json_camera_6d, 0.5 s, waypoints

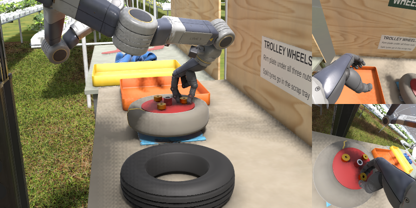R 91 -17 1250, 3 96 29, -80 -15 58, 19, tips 15 31 123, 23 65 125, 5 64 124, -10 42 56, -22 42 51. L 14 -246 1558, 32 87 -38, -92 20 -34, 63, tips 15 -8 124, 21 -86 125, 4 -86 125, -12 -87 122, -28 -89 109. Base. Camera 457, -3 -96 -29
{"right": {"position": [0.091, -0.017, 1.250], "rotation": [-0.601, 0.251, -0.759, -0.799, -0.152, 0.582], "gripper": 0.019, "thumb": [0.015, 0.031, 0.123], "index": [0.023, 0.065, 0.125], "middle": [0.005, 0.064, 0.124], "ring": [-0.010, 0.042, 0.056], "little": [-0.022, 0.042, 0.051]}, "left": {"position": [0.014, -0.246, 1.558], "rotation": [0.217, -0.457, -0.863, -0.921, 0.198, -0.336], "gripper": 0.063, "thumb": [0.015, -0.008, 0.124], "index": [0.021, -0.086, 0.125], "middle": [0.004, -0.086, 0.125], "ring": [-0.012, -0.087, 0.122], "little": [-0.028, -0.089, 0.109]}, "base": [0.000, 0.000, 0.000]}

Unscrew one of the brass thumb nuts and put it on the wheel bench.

{"right": {"position": [0.091, -0.018, 1.251], "rotation": [-0.206, 0.292, -0.934, -0.978, -0.037, 0.204], "gripper": 0.025, "thumb": [0.015, 0.027, 0.124], "index": [0.023, 0.068, 0.125], "middle": [0.005, 0.067, 0.125], "ring": [-0.011, 0.042, 0.056], "little": [-0.021, 0.041, 0.051]}, "left": {"position": [0.014, -0.246, 1.559], "rotation": [0.216, -0.457, -0.863, -0.921, 0.198, -0.336], "gripper": 0.064, "thumb": [0.015, -0.007, 0.124], "index": [0.021, -0.086, 0.125], "middle": [0.004, -0.086, 0.125], "ring": [-0.012, -0.087, 0.122], "little": [-0.028, -0.089, 0.110]}, "base": [0.000, 0.000, 0.000]}
